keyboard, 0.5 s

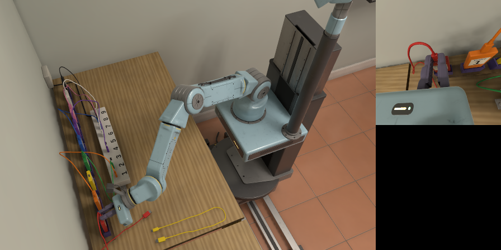R -286 1169 489, -87 33 -36, -38 2 93, 11. Base. Camera 1303, 0 80 60, 100 0 0

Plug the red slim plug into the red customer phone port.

> r8 z10
